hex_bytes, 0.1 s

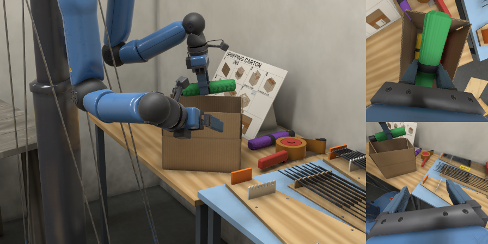R 50 526 1412, 52 48 71, 85 -25 -46, 94. L 74 556 1874, 17 98 2, -13 5 -99, 45. Base. Camera 821, 0 34 94, 100 0 0

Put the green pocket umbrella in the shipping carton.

8008008008008008000007F87FC83080A7E18079F6800800800
